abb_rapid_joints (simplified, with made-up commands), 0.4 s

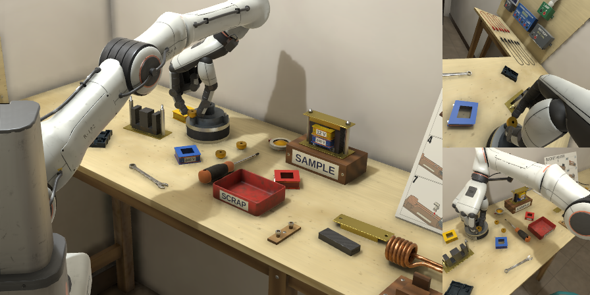R joints 40 56 36 -10 126 -154, 640 -338 87, 1 0 -100, 31 95 0, 9, tips 22 45 176, 22 87 178, 9 64 89, -14 61 80, -31 60 72. Torso joints 371. Base. Camera -1066 -263 799, 90 -8 -43, -8 -100 1
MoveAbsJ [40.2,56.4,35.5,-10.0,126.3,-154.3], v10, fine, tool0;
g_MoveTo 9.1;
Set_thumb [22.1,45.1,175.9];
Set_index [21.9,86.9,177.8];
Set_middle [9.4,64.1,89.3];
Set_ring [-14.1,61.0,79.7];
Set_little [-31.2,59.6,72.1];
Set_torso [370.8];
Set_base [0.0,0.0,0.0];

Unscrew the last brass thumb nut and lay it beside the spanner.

MoveAbsJ [41.8,42.7,58.8,7.7,97.5,-128.4], v300, fine, tool0;
g_MoveTo 12.5;
Set_thumb [21.7,42.1,175.8];
Set_index [21.2,90.1,177.9];
Set_middle [9.3,64.1,89.2];
Set_ring [-14.3,61.3,79.5];
Set_little [-30.7,59.6,72.1];
Set_base [0.1,-0.1,0.0];
